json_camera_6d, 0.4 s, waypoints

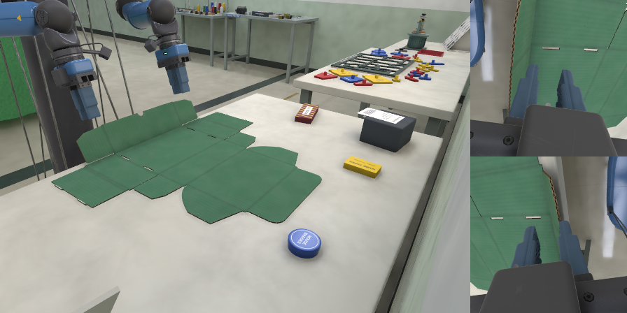R -354 -104 805, 23 93 28, -78 0 63, 24. L -163 -203 996, 21 94 26, 78 0 -62, 24. Base. Camera 408, 4 -88 -47
{"right": {"position": [-0.354, -0.104, 0.805], "rotation": [-0.587, 0.364, -0.723, -0.776, 0.000, 0.630], "gripper": 0.024}, "left": {"position": [-0.163, -0.203, 0.996], "rotation": [0.587, -0.333, 0.738, 0.782, -0.001, -0.623], "gripper": 0.024}, "base": [0.000, 0.000, 0.000]}

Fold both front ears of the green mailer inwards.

{"right": {"position": [-0.373, -0.094, 0.795], "rotation": [-0.587, 0.357, -0.727, -0.774, 0.015, 0.633], "gripper": 0.024}, "left": {"position": [-0.165, -0.220, 1.051], "rotation": [0.583, -0.355, 0.731, 0.776, -0.021, -0.630], "gripper": 0.024}, "base": [0.000, 0.000, 0.000]}
